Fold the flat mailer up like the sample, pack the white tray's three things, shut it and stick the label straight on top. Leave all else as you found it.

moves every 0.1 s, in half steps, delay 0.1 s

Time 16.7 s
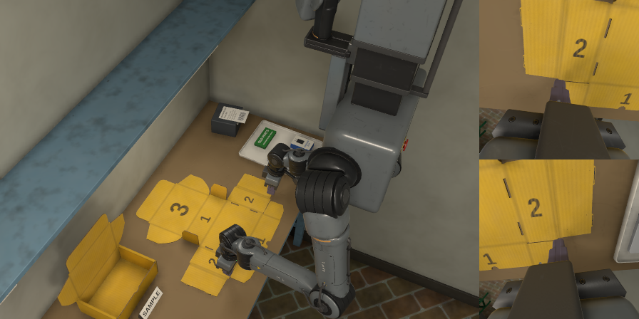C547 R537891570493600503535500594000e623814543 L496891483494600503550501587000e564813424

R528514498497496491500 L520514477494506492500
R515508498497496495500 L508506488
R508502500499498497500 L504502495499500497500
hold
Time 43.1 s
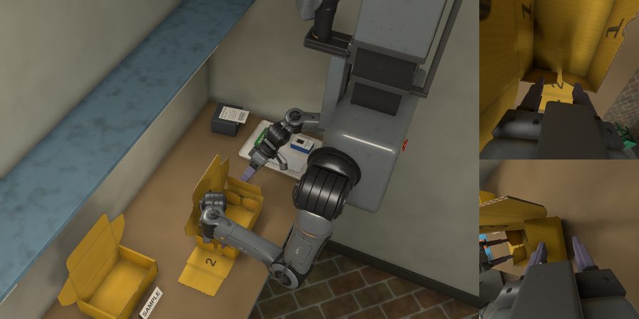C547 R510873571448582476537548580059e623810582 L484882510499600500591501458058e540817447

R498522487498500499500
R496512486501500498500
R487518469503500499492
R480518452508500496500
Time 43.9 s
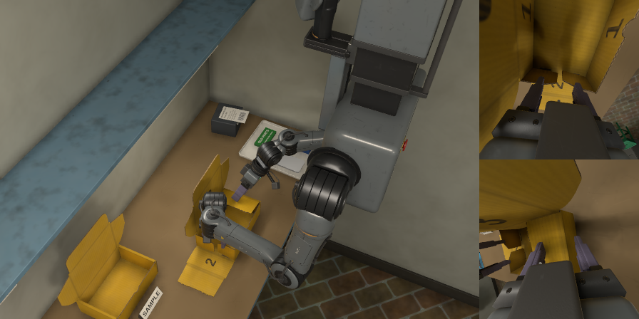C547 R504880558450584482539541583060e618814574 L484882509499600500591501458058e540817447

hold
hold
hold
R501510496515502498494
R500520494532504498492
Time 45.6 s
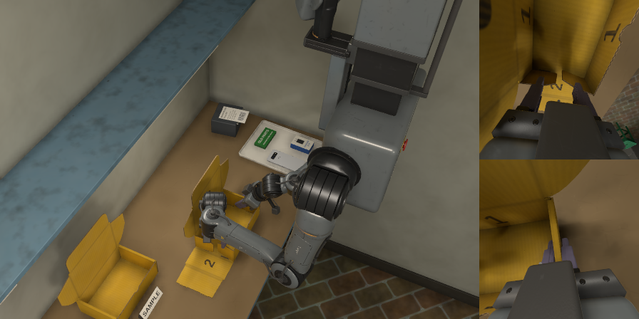C547 R505893560449581528541495591014e606814579 L484882510499600500590501457059e540817447

R506508506505502497500
hold
R506508508500502500500
R506508508497502501500
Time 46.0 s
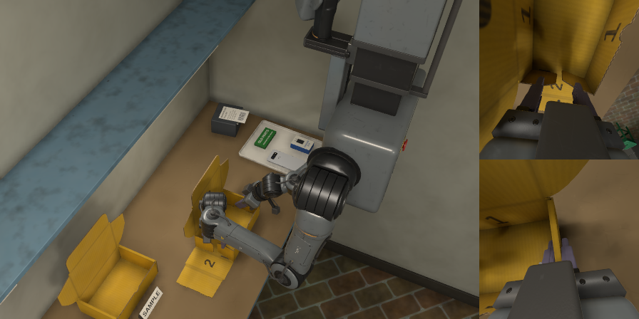C547 R505893560448581526542497591013e608814579 L484882509499600500591501457058e540817447

R506508508496502501500
R506508508495500503500
R506508506496500501500
R506508508497500501500
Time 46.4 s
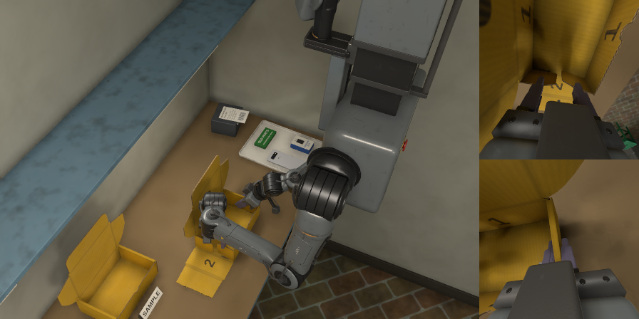C547 R505893559447582524542500591013e609814579 L484882509499600500591501458058e540817447

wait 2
R503516503497500501505
R503524499
R503532499
R503538499
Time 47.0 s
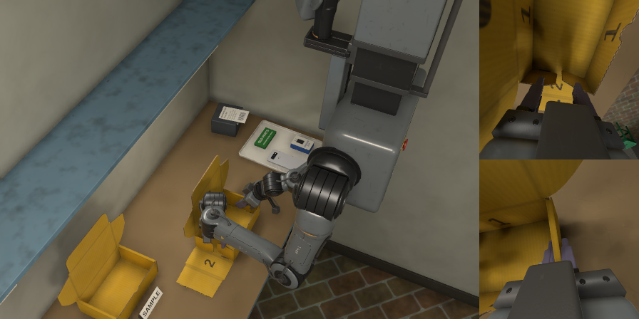C547 R505893559447581524543501591013e609814579 L484882510499600500591501458058e540817447

R503538499500500500505
R503538499
hold
hold
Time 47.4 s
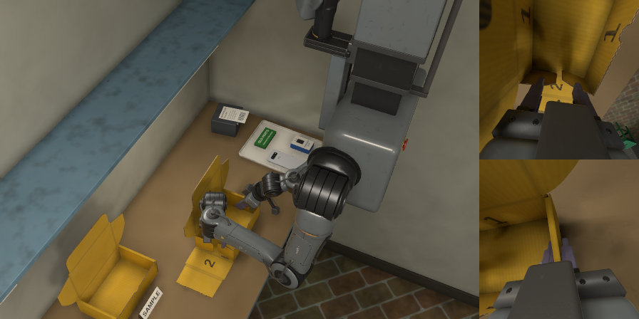C547 R505895559449583523543501590014e608814578 L484882510499600500591501458058e540817447

hold
R500524500503498505490e493500502 L495486482508474507460
R500516500 L485466466517450514460
R500514500 L480470458519440519460
L476486463521438521500
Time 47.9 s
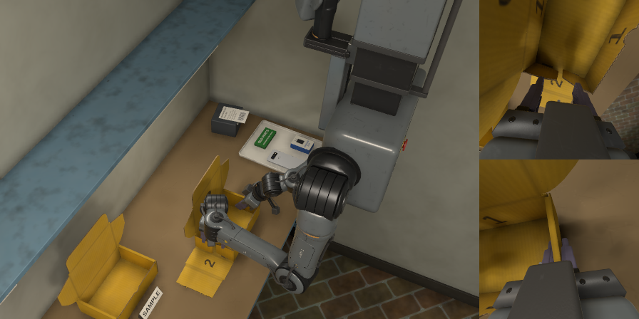C547 R505895559449583523542501591013e608814579 L483878506494600505597508475059e544817441

L477496461521438521500
L477498461521438519460
R500514500 L477498461521438519471
L475498459519438519500
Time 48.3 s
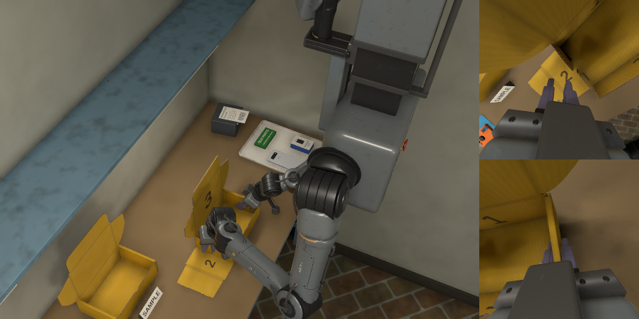C547 R505895559449583523542501591013e608814579 L477876498474596512594523525018e542813418

L475504452518438516500
L472512447516438509500
L472528443507452490500e530510511
L472542443501468471500e547530552
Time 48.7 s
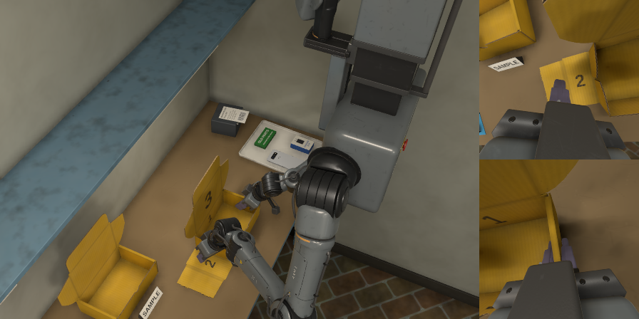C547 R505895559449583523542501591013e608814579 L471877488458590508569525568000e537807406

L470550440497476461500e535536582
L470556434497478457500e513538613
L473558433495480450500e479530628
L490550459497488461500
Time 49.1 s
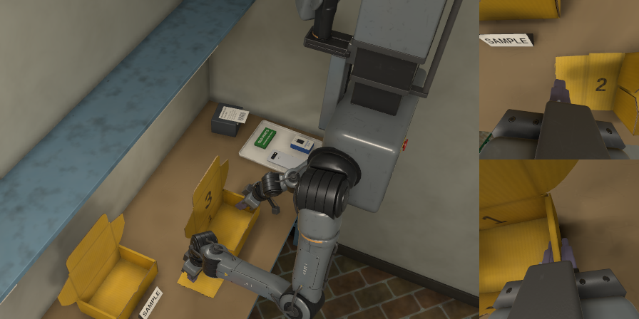C547 R505895559449583523542501591013e608814579 L464890473487599501555507583000e542816430

L499532489499496483500
L503524497
L498520499
L501518503
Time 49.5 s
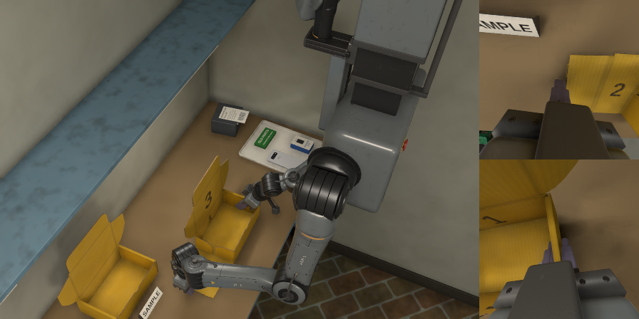C547 R505895559449583523542501591013e608814579 L463896470500600500553500585000e539816434

L505514506
L506510508
L505504510
L507498513506498508500
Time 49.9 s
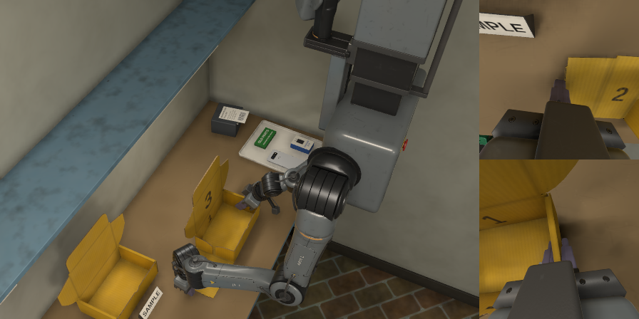C547 R505895559449583523542501591013e608814579 L464899471500600499553501585000e538816433

L507492511513494519500
L510490509514494521500
L510490509513496519500
L509492511512496516500
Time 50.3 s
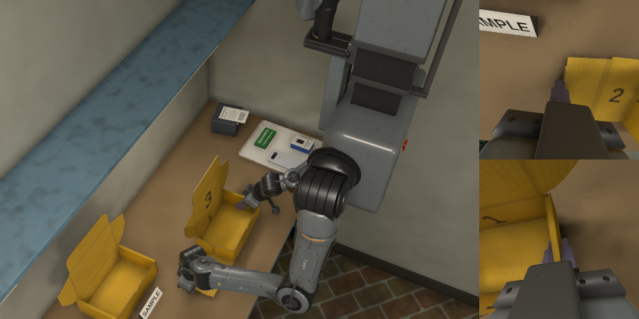C547 R505895559449583523542501591013e608814579 L464898472489599505549502587000e543815427

L509494511512494516500
L507490511512494521500
L509484511516494524500
L510478514519494514500
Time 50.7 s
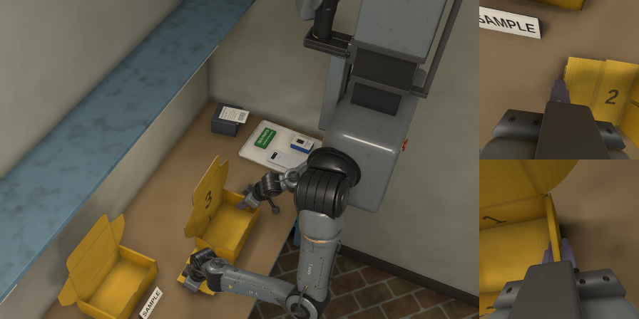C547 R505895559450583523542501591013e608814579 L464896472474596511543502590000e549814419

L512472516521494500500
R500514500502502507500 L512460523526496491500
L514448528532498485500e521510540
L520440536534500484500
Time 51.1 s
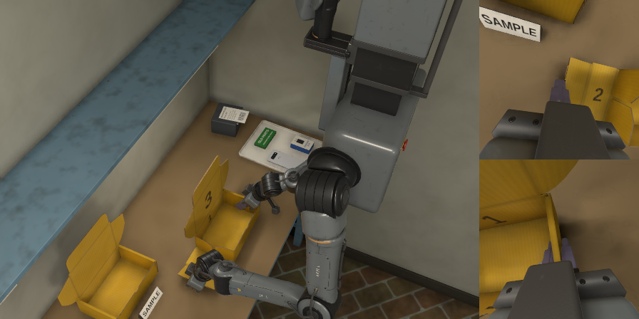C547 R505895559450583523542501591013e608814579 L465889475469592523539490592000e556813419

L524436543534502484540
L531442556532502485540
L535448563530500484540
L534466567522502490540
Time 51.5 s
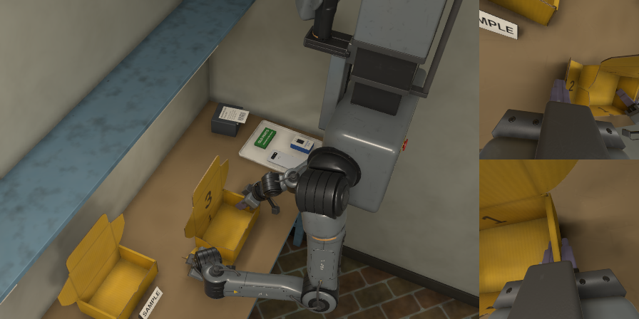C547 R505895559450583523542501591013e608814579 L470876484480587546536463586003e557815429

L531486568511506497540
L529516561506506500530
L523542547504504499522
L517540526
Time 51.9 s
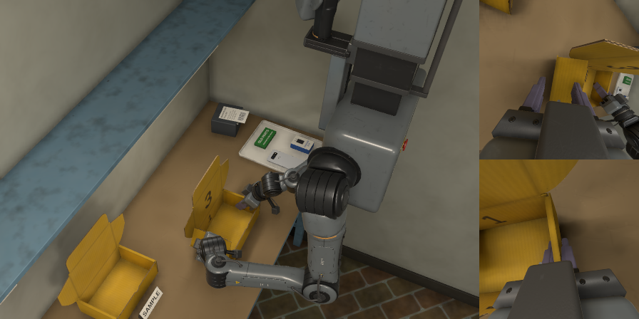C547 R505895559450583523542501591013e608814579 L476872499484582556537453580061e559816435

L508520507
L508512513497500501500
L518518531495500503492
L524516545492500504500
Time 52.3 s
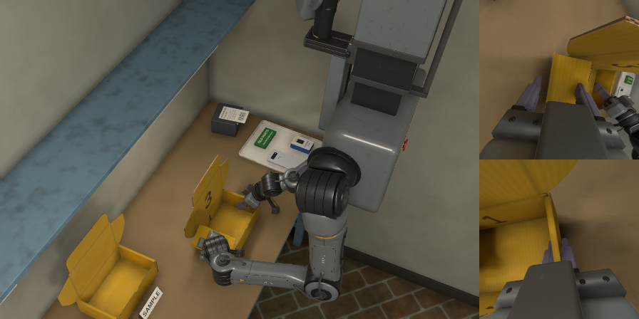C547 R505895559450583523542501591013e608814579 L479878503485581556537452579068e561816436

L523508547487500507500
L517500533488500505500
hold
hold
